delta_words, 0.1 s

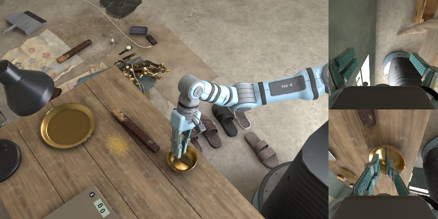R 53 967 541, -12 91 -40, 82 32 48, 19. L 445 1030 3, 3 100 -3, -69 4 72, 120. Camera 1796, 0 81 59, 100 0 0

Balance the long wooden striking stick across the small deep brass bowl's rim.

R left 27 up 14 away 20 tipaway 6 ccw 1 tipleft 5 L right 0
